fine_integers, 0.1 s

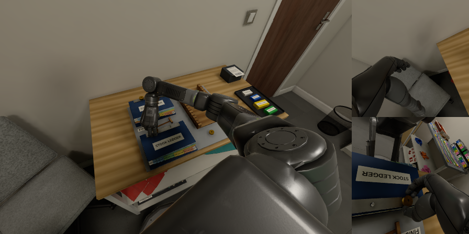R 428 -212 83, 0 1 -100, -70 72 0, 27, tips 15 25 124, 24 68 125, 6 68 125, -10 42 59, -22 41 54. L 525 173 441, 0 0 -100, -100 0 0, 96, tips 15 12 123, 21 -106 124, 4 -106 125, -13 -107 122, -28 -104 102. Base. Head -38 50. Camera 55 -48 662, 50 -40 -77, -62 -79 0
42839,-21230,8346,-11755,29052,113,2737,1466,2547,12421,2416,6783,12523,582,6784,12472,-982,4203,5935,-2189,4103,5389,52540,17300,44066,22225,-22204,-12,9600,1509,1200,12309,2107,-10566,12423,400,-10620,12530,-1251,-10689,12154,-2812,-10439,10221,0,0,0,-6642,8732

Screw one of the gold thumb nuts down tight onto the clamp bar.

42837,-21223,8370,-13296,28496,-10,2373,1487,2563,12414,2414,6341,12522,581,6473,12565,-982,3993,6566,-2092,3879,5925,52530,17393,44054,22218,-22203,-3,9600,1509,1200,12309,2107,-10566,12423,400,-10620,12530,-1251,-10689,12154,-2812,-10439,10221,0,-3,-3,-6636,8728
